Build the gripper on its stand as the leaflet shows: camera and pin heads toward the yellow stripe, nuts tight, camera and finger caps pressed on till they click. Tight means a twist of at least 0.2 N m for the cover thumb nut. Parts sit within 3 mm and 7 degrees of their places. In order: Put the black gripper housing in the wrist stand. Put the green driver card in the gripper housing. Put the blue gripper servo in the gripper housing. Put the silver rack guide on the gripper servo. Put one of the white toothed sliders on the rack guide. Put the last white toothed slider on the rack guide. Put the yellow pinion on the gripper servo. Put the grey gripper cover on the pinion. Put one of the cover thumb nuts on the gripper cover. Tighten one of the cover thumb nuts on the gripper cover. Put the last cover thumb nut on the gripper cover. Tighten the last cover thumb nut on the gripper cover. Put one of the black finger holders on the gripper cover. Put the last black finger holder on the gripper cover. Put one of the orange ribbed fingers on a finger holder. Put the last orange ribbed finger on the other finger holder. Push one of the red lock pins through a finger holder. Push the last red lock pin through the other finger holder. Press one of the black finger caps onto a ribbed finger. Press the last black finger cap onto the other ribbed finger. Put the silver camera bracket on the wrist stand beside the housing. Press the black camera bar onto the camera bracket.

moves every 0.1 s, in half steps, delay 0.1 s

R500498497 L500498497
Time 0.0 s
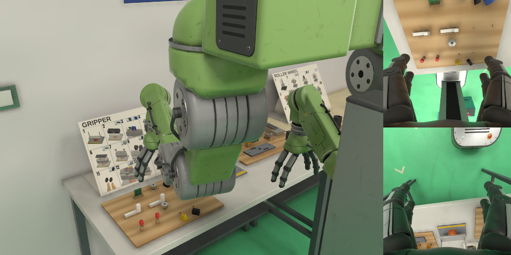C523 R582640483500600500413500451126t518426647i518574647m482574647r482426647e596604411 L473640493500600500587500548126t518574647i518426647m482426647r482574647e493593420

B501498501
B504493502
B509485505
B514478508
B519470510
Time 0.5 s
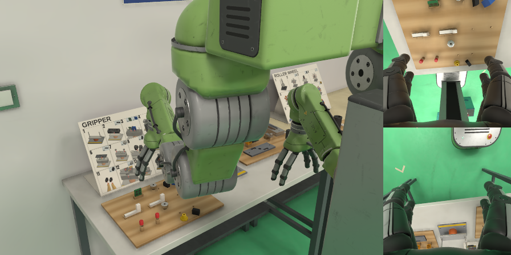C523 R583640487500600500413500450126t518426647i518574647m482574647r482426647e599603417 L473640496500600500587500550126t518574647i518426647m482426647r482574647e496593425

B523463512
B526457515
B530452517
B533448518
R502500499 B535444519
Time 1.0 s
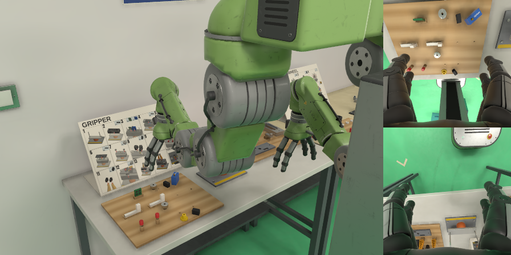C523 R590640512500600500416500446126t518426647i518574647m482574647r482426647e609603442 L480640515500600500584500554126t518574647i518426647m482426647r482574647e505593444

B537441521
B539439522
B540437522
B540436521
B539437521
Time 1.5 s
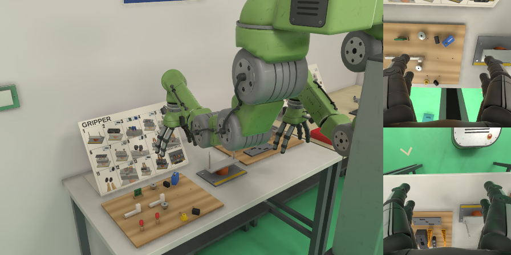C523 R596640547500600500420500439126t518426647i518574647m482574647r482426647e620604479 L486640542500600500580500561126t518574647i518426647m482426647r482574647e517593473

B538439521
B536442521
B535445520
B532449518
B529454516
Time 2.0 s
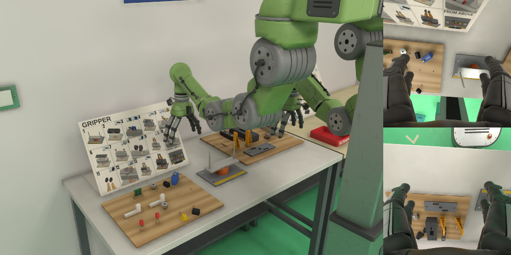C523 R600640580500600500425500434126t518426647i518574647m482574647r482426647e629603513 L490640567500600500575500566126t518574647i518426647m482426647r482574647e526593500

B525459514
B522465512
B517472509
B513480507
B508487504
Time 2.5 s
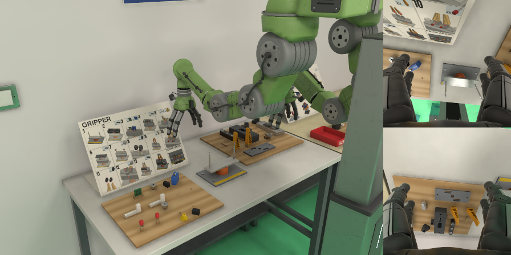C523 R601641599500600500428500431126t518426647i518574647m482574647r482426647e632603533 L492640582500600500572500569126t518574647i518426647m482426647r482574647e531593515

hold
hold
hold
hold
hold
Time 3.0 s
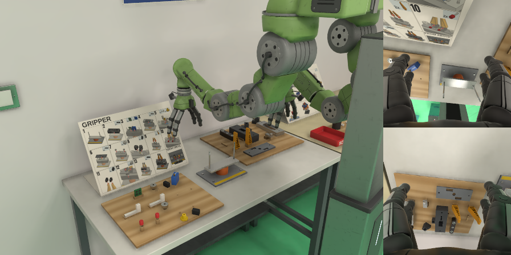C523 R600640599500600500428500431126t518426647i518574647m482574647r482426647e633603534 L492640582500600500572500569126t518574647i518426647m482426647r482574647e531593517

hold
R489506518501480502500t500503500i500498500m500498500r500502500 L503498478502486499500t500497500i500503500m500503500r500497500
R474512535504456502500t500508500i500492500m500492500r500508500 L502498446505468496500t500492500i500509500m500509500r500491500
R460520553504426502500t500512500i500488500m500488500r500512500 L501498409507440492500t500488500i500512500m500512500r500488500
R450524566507406502500t500510500i500489500m500489500r500511500 L500498382506418488500t500489500i500511500m500511500r500489500
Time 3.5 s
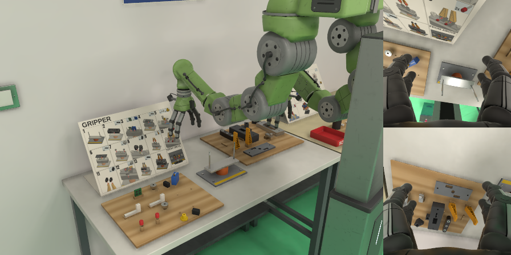C523 R596643607499600501450500413116t518434647i518566647m482566647r482434647e629604541 L492640573502600503555496583115t518566647i518435647m482435647r482565647e532598509

R446526571510394503500t500508500i500489500m500489500r500511500 L499498367505402484500t500492500i500511500m500511500r500489500
R446524571511390502500t500505500i500489500m500489500r500511500 L500498364504392479500t500494500i500511500m500511500r500489500
R448524570513388500500t500505500i500489500m500489500r500511500 L501498363502390476500t500495500i500511500m500511500r500489500
R449524569513388500500t500506500i500491500m500491500r500509500 L503500365499392473500t500494500i500511500m500511500r500489500
R452524566514390499500t500507500i500496500m500496500r500504500 L503500375498402474500t500493500i500511500m500511500r500489500
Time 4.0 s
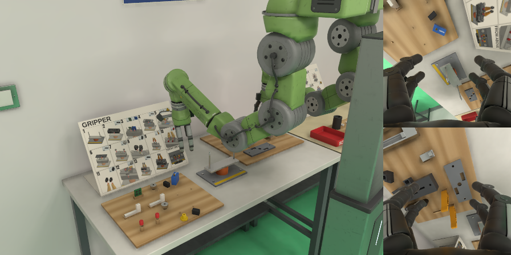C523 R582650626496600506543507410088t518445647i518549647m482549647r482451647e621604556 L492639539512598515467490594087t518554647i518451647m482451647r482549647e540607484

R454524565516390498500t500508500i500497500m500497500r500503500 L503500385495416476500t500492500i500511500m500511500r500489500
R452524566516390498500t500501500i500493500m500493500r500507500 L503498408495438481500t500492500i500510500m500510500r500490500
R452526566516390495500t500513499i500473496m500473496r500527496e469478549 L502500436495460486500t500491500i500505500m500505500r500495500
R451530568518390494500t500501500i500501500m500500499r500500499 L500500467497480492500t500491500i500504500m500504500r500496500
R449534569518392494500t500501500i500508500m500508500r500492500 Lt500491500
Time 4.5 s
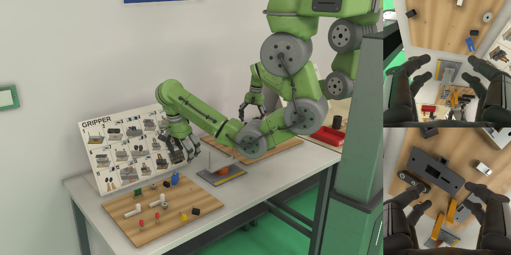C523 R570657643492599511598510485059t518457647i518532646m482532646r482468645e613599569 L492639520517597520425499566062t518541647i518463647m482463647r482537647e546603474

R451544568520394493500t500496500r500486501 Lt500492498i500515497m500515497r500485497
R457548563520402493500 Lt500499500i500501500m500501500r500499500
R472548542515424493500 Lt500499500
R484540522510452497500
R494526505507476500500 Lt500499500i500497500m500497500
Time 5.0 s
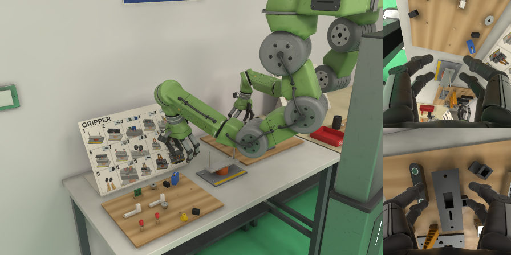C523 R560669657489598515583501556077t518453647i518546647m482546647r482454647e606595581 L492639520517597519425500566053t518535647i518466647m482466647r482534647e547603473

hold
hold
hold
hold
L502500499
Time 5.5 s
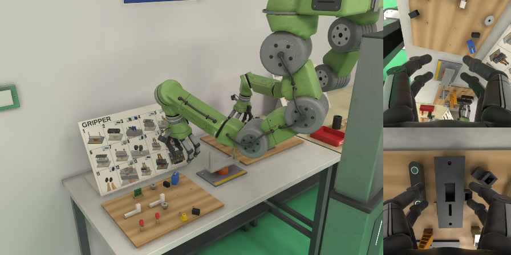C523 R560670657488598517580500559077t518453647i518546647m482546647r482454647e606595580 L492639519517597519425500566054t518535647i518465647m482465647r482535647e547603473

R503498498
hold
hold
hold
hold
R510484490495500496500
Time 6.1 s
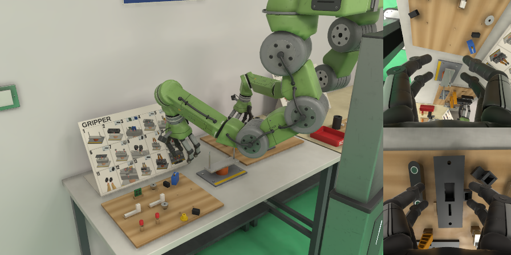C523 R560670657488598517581500559077t518453647i518546647m482546647r482454647e606596580 L492639519517597519425500566054t518535647i518465647m482465647r482535647e547603473

R518472481490500493500
R528462471487500490500
R532466466484500489500
R529488468484500489500
R522512476484500489500
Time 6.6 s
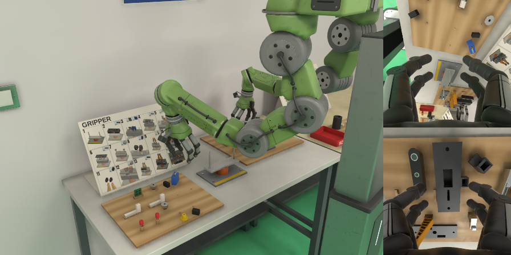C523 R566663651494600507581501559077t518453647i518546647m482546647r482454646e607593579 L492639519517597519425500566054t518535647i518465647m482465647r482535647e547603473

R513530485488498491500
R508534491492498493500
R504522495
hold
R502498496
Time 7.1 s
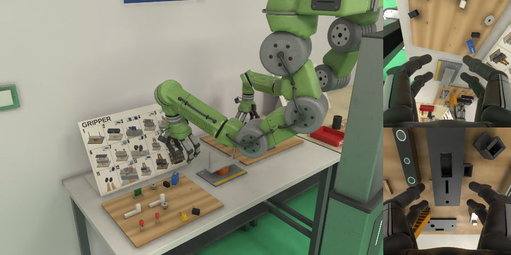C523 R568670648500600500580500560077t518453647i518546647m482546647r482454646e606593582 L492639520517597519425500566054t518535647i518465647m482465647r482535647e547603473

hold
hold
hold
R502518499500502500500t500506500i500494500m500494500r500506500
R502534499t500511500i500489500m500489500r500511500
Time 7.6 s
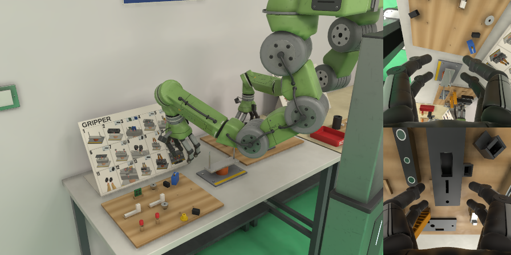C523 R568670648500600500580500560077t518454647i518546647m482546647r482454647e606593582 L492639519517597519425500566054t518535647i518465647m482465647r482535647e547603473

R502538499t500512500i500488500m500488500r500512500
R500526500t500512500i500488500m500488500r500512500
R500516497500500500500t500505499i500493499m500493499r500507499
Rt500511497i500483496m500482496r500517496
Rt500519495i500471492m500471492r500528492
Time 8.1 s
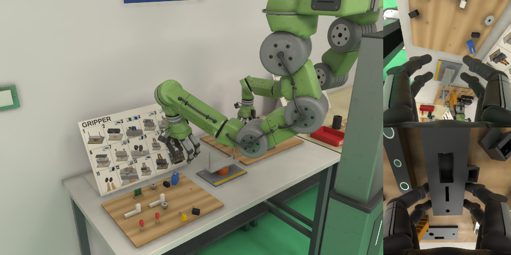C523 R568676648500600500581500559054t518465647i518535647m482536647r482465646e605594583 L492639519517597519425500566054t518535647i518465647m482465647r482535647e547603473

Rt500520494i500470491m500470491r500529491
hold
hold
Rt500519495
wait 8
R499482496500502500500
R493462490500506500500
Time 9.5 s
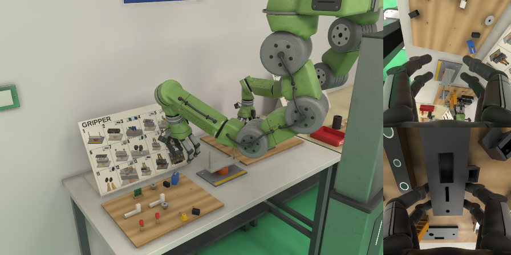C523 R568677648500600500581500559052t518466646i518534646m482534646r482467646e605594583 L492639519517597519425500566054t518535647i518465647m482465647r482535647e547603473

R475436477500516500500
R454420457500528500500
R436408438500542500500
R424406427500550500500
R422412414500556500500
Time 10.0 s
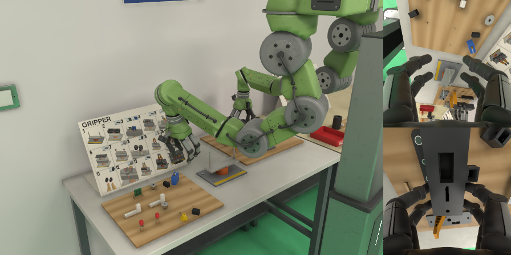C523 R558659639500600500592500539052t518466646i518534646m482534646r482467646e602592575 L492639519517597519425500566054t518535647i518465647m482465647r482535647e547603473

R425422401500558500500
R431438386498560501500
R437448377497562500500
R446462370497564500500
R451470364500564500500
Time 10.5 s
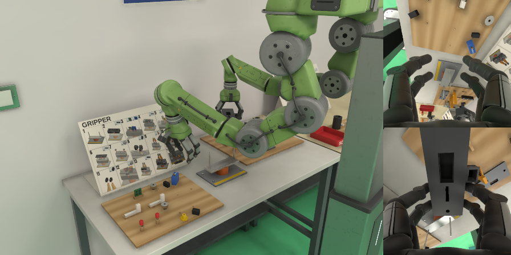C523 R540643612500600500599500487052t518466646i518534646m482534646r482467646e599593561 L492639519517597519425500566054t518535647i518465647m482465647r482535647e547603473

R456478360500562500500
R458482359497560500500
R459488360497558500500 L502498499
R460494362497556500500
R464502374498548501500
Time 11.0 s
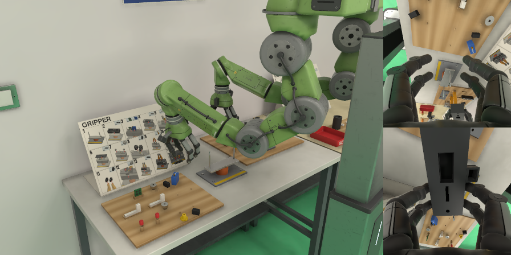C523 R528639577500600500579500438052t518466646i518534646m482534646r482467646e597597547 L492639519517597519425500566054t518535647i518465647m482465647r482535647e547603473

R470512392498540501500
R481526429500528500500
R492532463499516498500
R499522486
R502506496498502501500
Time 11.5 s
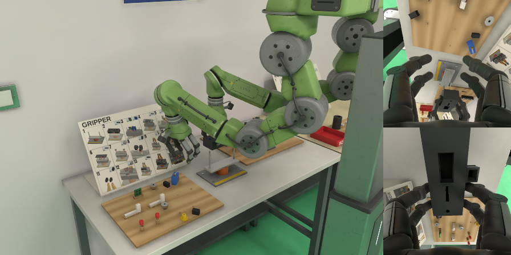C523 R522644557501600500560500420052t518466646i518534646m482534646r482467646e595601542 L492639519517597519425500566054t518535647i518465647m482465647r482535647e547603474

hold
hold
R503498500
hold
R502500499502500499500
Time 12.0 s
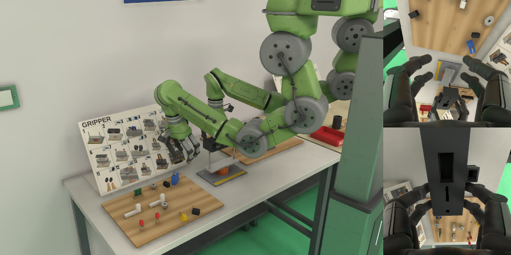C523 R522645557500600499559500419052t518466646i518534646m482534646r482467646e596601542 L492639519517597519425500566054t518535647i518465647m482465647r482535647e547603473

R502504499503500498500
R503508498
R503510498
R503510498
R503508500
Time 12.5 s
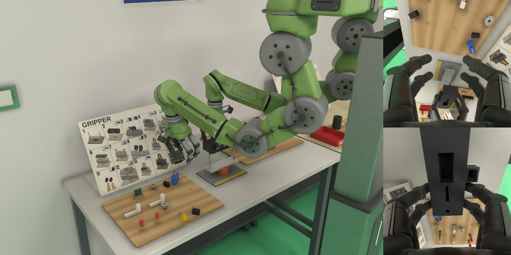C523 R522647557501600501559500419052t518466646i518534646m482534646r482467646e595602542 L492639519517597519425500566054t518535647i518465647m482465647r482535647e547603473

R503512500
R502514499
R502510499
R503508500
R504508499
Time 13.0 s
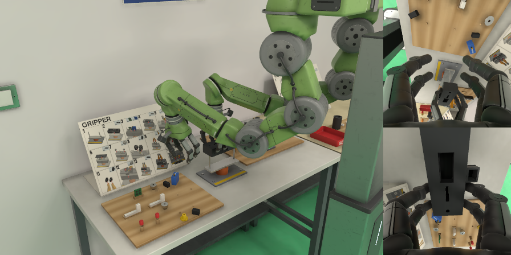C523 R522650557501600501559500419052t518466646i518534646m482534646r482467646e596603541 L492639519517597519425500566054t518535647i518465647m482465647r482535647e547603474

R503510498
R502510499
R503510500
hold
R502502499
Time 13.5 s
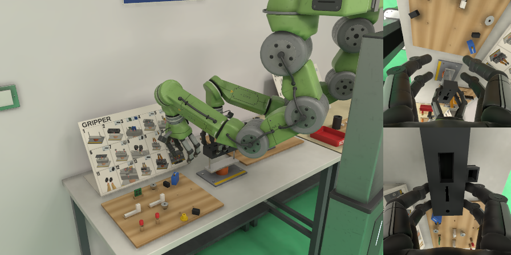C523 R522653557501600501559500419052t518466646i518534646m482534646r482467646e596604541 L492639519517597519425500566054t518535647i518465647m482465647r482535647e547603474

hold
hold
R503508498
R502520499
R502534499
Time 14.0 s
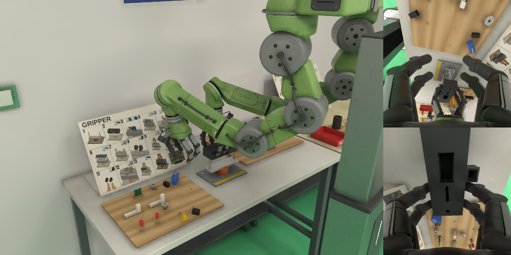C523 R522654557501600501559500419052t518466646i518534646m482534646r482467646e596605541 L492639519517597519425500566054t518535647i518465647m482465647r482535647e547603473

R503542500
R503544500
R503540500
R502528499
R503518500
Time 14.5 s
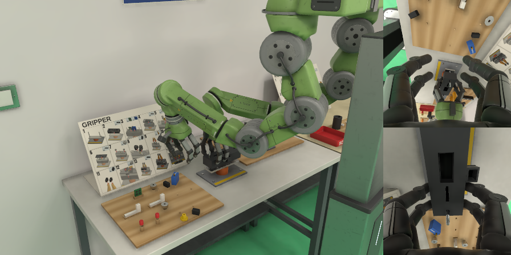C523 R522665557501600500559500419052t518466646i518534646m482534646r482467646e597608541 L492639519517597519425500566054t518535647i518465647m482465647r482535647e547603473

R503508500
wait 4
R503498500
hold
hold
Rt500510498i500485497m500484497r500515497 L483510501500502500500t500495500i500506500m500506500r500494500
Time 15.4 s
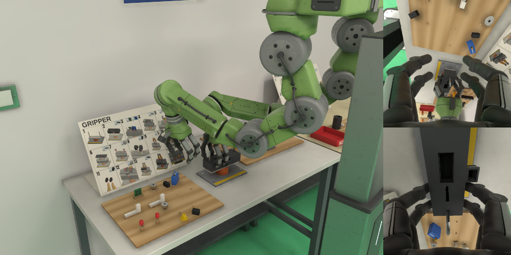C523 R522667557501600501559500419052t518466646i518534646m482534646r482467646e597608541 L492639519517597519425500566054t518535647i518465647m482465647r482535647e547603473

R503496500t500501500i500499500m500499500r500501500 L459526499500504500500t500489500i500511500m500511500r500489500e465500514
Rt500499500i500501500m500501500r500499500 L427546500500510500500t500488500i500512500m500512500r500488500e443494521
Rt500499500i500501500m500501500r500499500 L404560500500514500500t500498500i500502500m500502500r500498500e425492524
Rt500498500i500501500m500501500r500499500 L387570500500516503500t500490497i500515496m500515496r500485495
R503494500t500498500i500502500m500502500r500498500 L382572500500518503500t500498500i500502500m500502500r500497500
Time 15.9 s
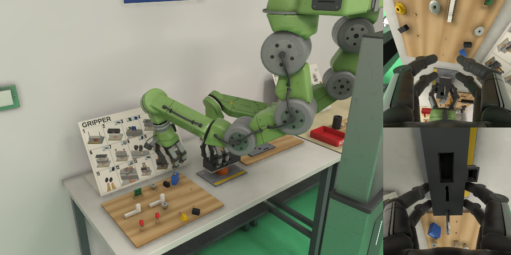C523 R522667557501600501559500419057t518464646i518537646m482537646r482464646e597609541 L476650519520596517431502572034t518525647i518475647m482475647r482525647e530602479

R503478500t500492500i500509500m500509500r500491500 L389568499501516504500t500498500i500502500m500502500r500498500
R506460501t500491500i500510500m500510500r500490500 L407562500501514504500t500488496i500517494m500517494r500483494
R516448508497500502500i500507500m500507500 L436550498501508504500t500499501i500500501m500500501r500500501
R531442517495500506500r500496500 L462536499501504504500t500493498i500511497m500511497r500489497
R556438538493500510500 L486520498t500506502i500491503m500491503r500509503
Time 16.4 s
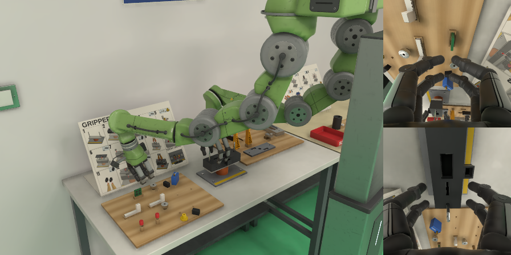C523 R523659558499600500559500419075t518455646i518546646m482546646r482455646e600608542 L452666519523596514440502580012t518515645i518487644m482487644r482512644e510597484

R577436555488500514500t500499500 L498506501t500504501r500507502
R592446565485500517500 L504498499501500504500
R600456572485500519500 L503498500t500502501
R601468574483500521500
R601476576483500521500
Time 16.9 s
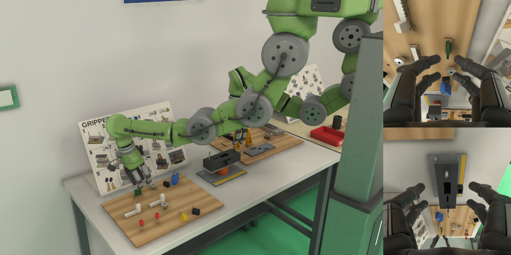C523 R544645573484598489559501419077t518454646i518546646m482546646r482454646e619609543 L451668520521597515440501580023t518520646i518480646m482480646r482519646e510597484

R603482575485500519500
R605484576485500519500
R596488567488498517500
R584490561490498513500
R566492548492500509500
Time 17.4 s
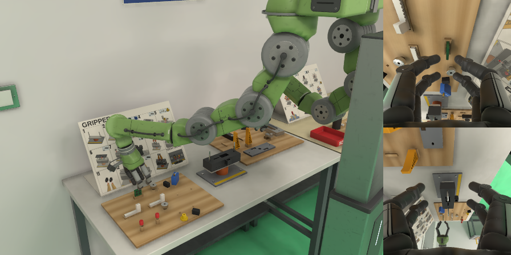C523 R568640590467591476559501420077t518454646i518546646m482546646r482454646e628606543 L451668520521597515440500580024t518520647i518480646m482480646r482519647e510597484

R545494533495500506500
R525498516
hold
hold
hold
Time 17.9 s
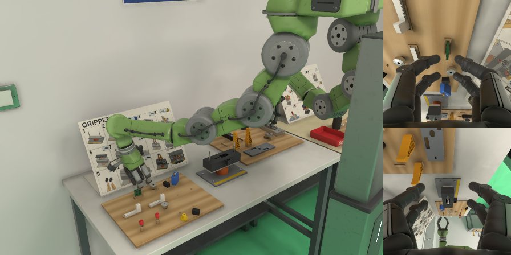C523 R576639596463589473560500420077t518454646i518546646m482546646r482454646e628604545 L451668520521597515440500580024t518520647i518480646m482480646r482519647e510597484

hold
hold
L504496499
hold
hold
hold
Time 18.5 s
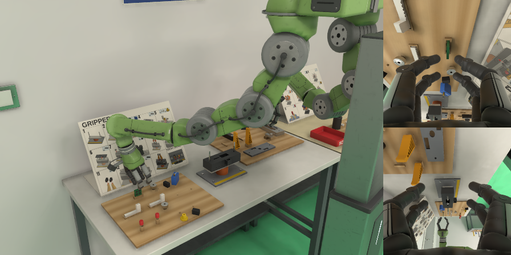C523 R576639596463589473560500420077t518454646i518546646m482546646r482454646e628604545 L451668520521597515440500580024t518520647i518480646m482480646r482519647e510597484

L502512499t500495500i500504500m500504500r500495500
L502524499500502500500
L503526500t500495500i500504500m500504500r500495500
L502520499t500495500i500504500m500504500r500495500
Lt500495500i500504500m500504500r500495500
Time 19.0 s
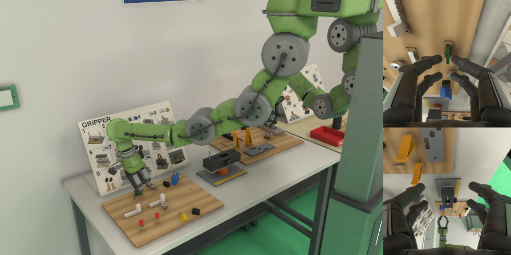C523 R576639596463589473559500420077t518454646i518546646m482546646r482454646e628604545 L451673520521597515441501581013t518514647i518485646m482485646r482514647e509598485

L502502499t500495500i500504500m500504500r500495500
Lt500495500i500504500m500504500r500495500
Lt500495500i500504500m500504500r500495500
Lt500495500i500504500m500504500r500495500
Lt500501500i500499500m500504500r500496500
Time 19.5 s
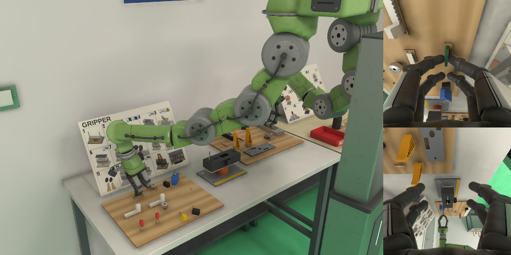C523 R576639596463589473559500420077t518454646i518546646m482546646r482454646e628604545 L451673520521597515441501581002t518507647i518489647m482490646r482507647e509598485

Lt500501500m500504501
Lt500501499m500505500
Lt500493497i500508497m500506497r500492496
Lt500488495i500516494m500513493r500485492
Lt500485493i500521490m500518489r500479488
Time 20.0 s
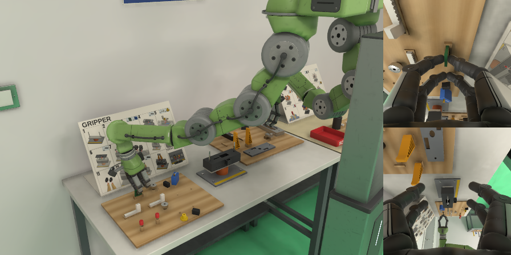C523 R576639596463589473559500420077t518454646i518546646m482546646r482454646e628604545 L451673520521597515441501581000t518506646i518489646m482493646r482505646e509598485

hold
hold
L504480499
L510462503m500517491
L528450514
L552448526
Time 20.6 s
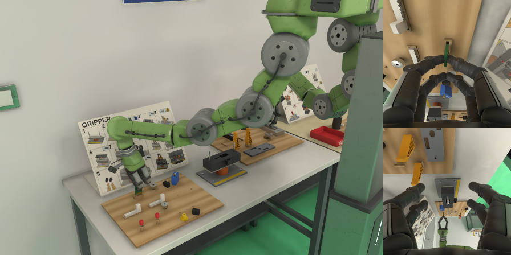C523 R576639596464589473560500420077t518454646i518546646m482546646r482454646e628604545 L453667521521597515441500581000t518505646i518490646m482494646r482504646e512598484

L579442541
L598436553
L610434559
L614436561
L613438562
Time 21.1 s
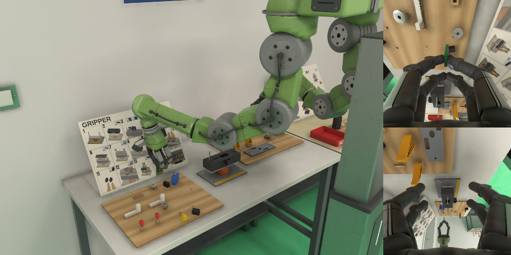C523 R576639596463589473560500420077t518454646i518546646m482546646r482454646e628604545 L477652533519597515441500581000t518505646i518490646m482494646r482504646e530602485

L614438564
L616442563
L616448563
L618456563e540484507
L618466563e537488509
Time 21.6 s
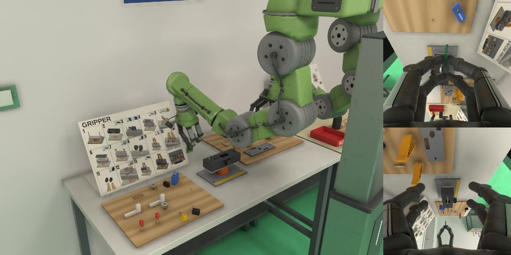C523 R576639596464589473560500420077t518454646i518546646m482546646r482454646e628604545 L506638549520597515441500581000t518505646i518490646m482494646r482504646e543600486

L608490556e532502509
L589520548
L564552534
L541572521
L522572509
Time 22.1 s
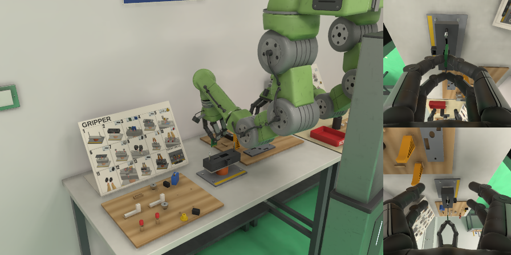C523 R576639597463589473559500420077t518454646i518546646m482546646r482454646e628604545 L526645560521597514441501581000t518505646i518490646m482494646r482504646e550605487

L508554501
L502530499
L500510497
hold
hold
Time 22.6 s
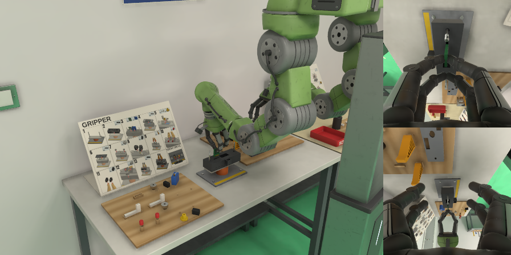C523 R576639596463589473559500420077t518454646i518546646m482546646r482454646e628604545 L527653561521597515441501581000t518505646i518490646m482494646r482504646e550608486

hold
hold
L499500498
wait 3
L500502497
L500506500498500497500
L500508500495498494500
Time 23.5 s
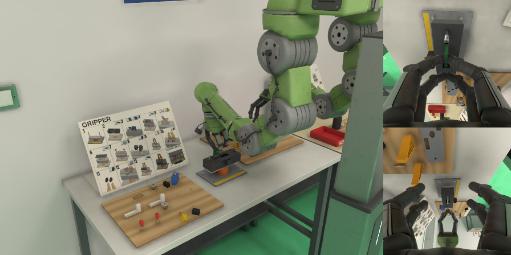C523 R576639596463589473559500420077t518454646i518546646m482546646r482454646e628604545 L527653561522597514441501581000t518505646i518490646m482494646r482504646e550609486

L500510500
L502512499
L502512499
L500510497
L500510497
